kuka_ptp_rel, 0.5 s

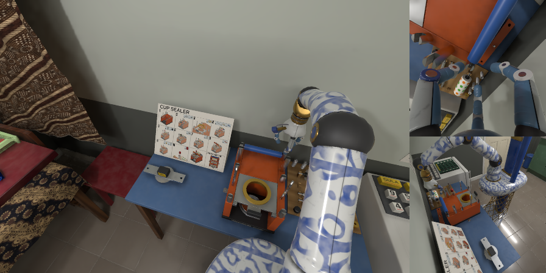R joints -1 44 -3 71 2 65 -2, 626 -6 999, -1 0 -100, 100 1 -1, 54, tips 0 -36 147, 30 18 146, -30 18 147. Torso joints 580. Base. Camera 17 176 1605, 66 21 -72, 31 -95 0

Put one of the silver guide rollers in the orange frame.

PTP_REL {A1 10.33, A2 4.83, A3 -0.75, A4 -0.54, A5 -0.27, A6 -1.64, A7 -10.71}
GRIP(55.0)
